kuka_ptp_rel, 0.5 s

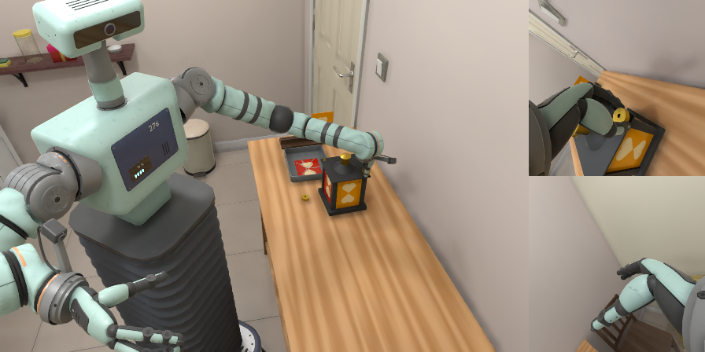R joints 2 77 25 127 -131 56 -86, 447 -341 581, 61 75 -27, 77 -63 0, 81, tips 13 -10 103, 18 89 104, 3 90 105. L joints 34 46 -20 64 62 -128 153, 467 529 176, 0 0 -100, 30 -96 0, 21, tips 12 -23 104, 20 -56 105, 5 -57 105. Torso joints 427. Base. Camera 709 -502 1008, -41 65 -63, 87 49 -6

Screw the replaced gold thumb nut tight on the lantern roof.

R: PTP_REL {A1 0.34, A2 0.15, A3 -0.37, A4 -0.27, A5 0.06, A6 -0.09, A7 0.02}
L: PTP_REL {A1 -13.84, A2 18.28, A3 -6.43, A4 19.47, A5 -7.72, A6 50.20, A7 -59.33}
L: GRIP(6.0)
